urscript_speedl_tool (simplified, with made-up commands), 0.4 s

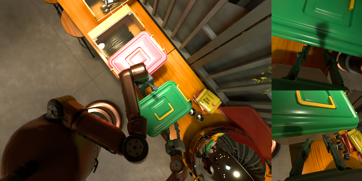R 223 1045 -164, 3 71 71, 73 -50 47, 46. L 84 1040 41, 24 91 -34, -81 0 -58, 46. Camera 1168, 0 100 5, 100 0 0

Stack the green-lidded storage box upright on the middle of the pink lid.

right: speedl(in_tool([0.046, -0.005, 0.028, 0.05, 0.07, -0.02]), a=5)
right: rq_move(171)
left: speedl(in_tool([0.036, 0.000, 0.005, -0.01, 0.06, 0.02]), a=5)
left: rq_move(170)
